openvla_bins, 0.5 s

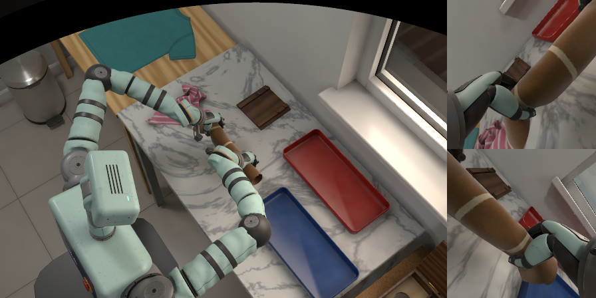R 76 66 1812, 4 51 86, 82 -50 26, 23, tips 12 19 105, 17 54 106, 4 54 105. L -33 -66 1895, 4 51 86, -82 50 -26, 33, tips 13 -14 105, 18 -61 106, 4 -60 106. Base. Camera 1694, -4 -51 -86

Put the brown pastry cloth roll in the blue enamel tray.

144 146 118 128 128 128 60 128 128 128 128 128 128 128 128 128 145 146 117 128 128 128 58 128 128 128 128 128 128 128 128 128 128 128 128
